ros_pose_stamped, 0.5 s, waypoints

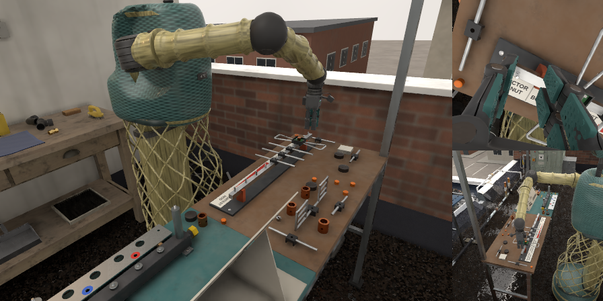R 583 316 132, 0 -1 -100, 12 -99 1, 35. Base. Camera 1003 -905 616, -55 71 -44, 81 59 -5
pose: {position: {x: 0.5830, y: 0.3159, z: 0.1322}, orientation: {x: 0.998, y: 0.062, z: -0.002, w: 0.004}}
gripper: {position: 0.0348}
base: {forward: 0.0000, left: 0.0000, turn_left: 0.000}

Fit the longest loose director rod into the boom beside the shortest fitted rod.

pose: {position: {x: 0.5844, y: 0.3145, z: 0.1323}, orientation: {x: 0.998, y: 0.062, z: -0.001, w: 0.003}}
base: {forward: 0.0000, left: 0.0000, turn_left: 0.121}
